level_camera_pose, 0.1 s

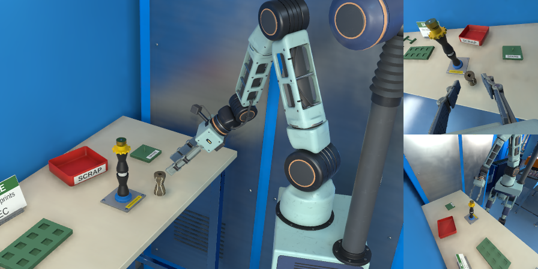R -45 899 1426, -67 73 8, 12 0 99, 62. Base. Camera 1865, 2 49 87, 100 -4 0
R489725606433573508512500599062 B500500500

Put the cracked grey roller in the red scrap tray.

R487731606433573508512500599059
